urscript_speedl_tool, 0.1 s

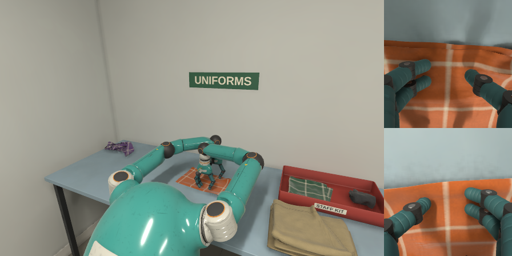R 57 709 1056, 1 100 0, -85 0 52, 42, tips 0 -31 145, 12 29 146, -12 29 147. L 130 711 1171, 1 100 -1, 85 -1 -52, 42, tips 0 30 146, 12 -29 147, -12 -29 146. Base. Camera 735, -1 32 95, 100 3 0

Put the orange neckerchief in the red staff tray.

speedl(in_tool([-0.001, 0.000, 0.010, 0.00, 0.00, 0.00]), a=5) # right
rq_move(169) # right
set_thumb([0.000, 0.000, 0.000]) # right
set_index([0.000, 0.000, 0.000]) # right
set_middle([0.000, 0.000, 0.000]) # right
speedl(in_tool([0.000, 0.000, 0.011, 0.00, 0.00, 0.00]), a=5) # left
rq_move(170) # left
set_thumb([0.000, 0.000, 0.000]) # left
set_index([0.000, 0.000, 0.000]) # left
set_middle([0.000, 0.000, 0.000]) # left
set_base([0.000, 0.000, 0.00])
